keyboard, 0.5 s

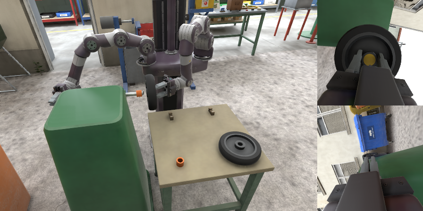R -570 561 824, -11 0 -99, 0 100 0, 7. L -38 562 898, -84 2 -55, -1 -100 -1, 48. Base. Camera 769, -2 59 81, 100 3 0

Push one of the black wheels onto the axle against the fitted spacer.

L> a32 s6 x10
